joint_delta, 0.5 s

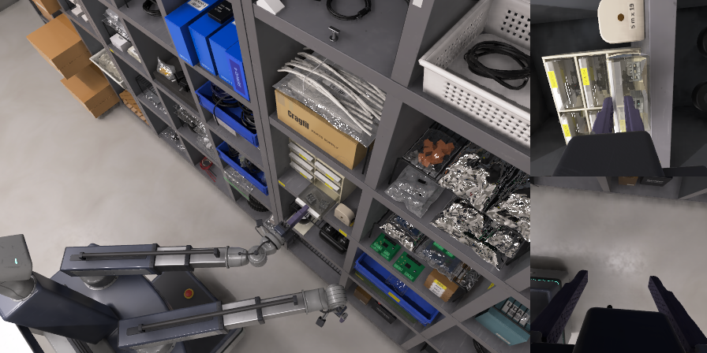R joints 37 100 118 0 -90 -37, 545 -540 641, 0 0 -100, 0 -100 0, 80. L joints -46 97 105 -90 -44 0, 707 -270 879, 100 -3 0, 0 0 -100, 13. Torso joints 390. Camera 269 -669 2165, 30 41 -86, 69 -71 -10

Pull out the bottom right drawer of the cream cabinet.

L492495495500492500514
